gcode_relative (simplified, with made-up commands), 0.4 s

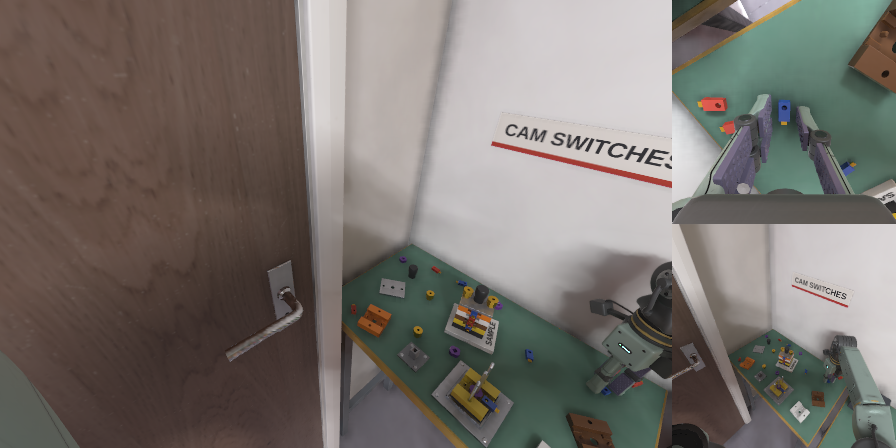R 729 -229 21, 0 0 -100, -73 68 0, 26. Base. Camera 231 48 548, 70 46 -55, 54 -84 0

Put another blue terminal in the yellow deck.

G91 G1 X0.0 Y0.0 Z0.0 A0.0 B0.0 C0.0 S7.8
